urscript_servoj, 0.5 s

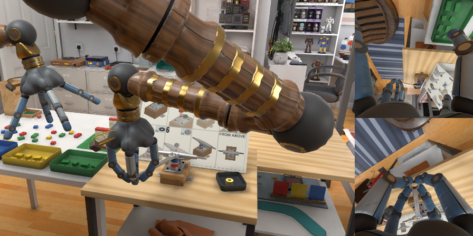R joints 65 59 -115 139 47 -98 60, 415 -147 101, 8 -4 -100, 95 31 7, 17, tips 0 -16 177, 18 -1 178, 4 21 179, -20 1 178. L joints 59 75 -100 133 74 -79 -52, 496 156 199, 4 -27 -96, 61 77 -19, 195, tips 0 110 179, 144 0 159, 0 -110 179, -146 0 158. Torso joints 406. Base. Camera -274 -456 543, 91 25 -34, 27 -96 2
servoj([1.1302, 1.0360, -2.0126, 2.4312, 0.8186, -1.7109, 1.0471]) # right
rq_move(233) # right
set_thumb([0.000, -0.016, 0.177]) # right
set_index([0.018, -0.001, 0.178]) # right
set_middle([0.004, 0.021, 0.179]) # right
set_ring([-0.020, 0.001, 0.178]) # right
servoj([1.0305, 1.3079, -1.7375, 2.3295, 1.2897, -1.3789, -0.9157]) # left
rq_move(0) # left
set_thumb([0.000, 0.110, 0.179]) # left
set_index([0.144, 0.000, 0.159]) # left
set_middle([0.000, -0.110, 0.179]) # left
set_ring([-0.146, 0.000, 0.158]) # left
set_torso([0.406])
set_base([0.000, 0.000, 0.0000])

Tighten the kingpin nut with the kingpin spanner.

servoj([1.1646, 1.0731, -2.0401, 2.4507, 0.8279, -1.6672, 0.9635]) # right
rq_move(252) # right
set_thumb([0.000, 0.005, 0.164]) # right
set_index([0.003, 0.000, 0.170]) # right
set_middle([-0.002, -0.014, 0.156]) # right
set_ring([0.013, 0.001, 0.156]) # right
servoj([1.0300, 1.3087, -1.7359, 2.3312, 1.2906, -1.3797, -0.9139]) # left
set_index([0.146, 0.000, 0.158]) # left
set_middle([0.000, -0.109, 0.179]) # left
set_base([0.000, 0.000, 0.0005])
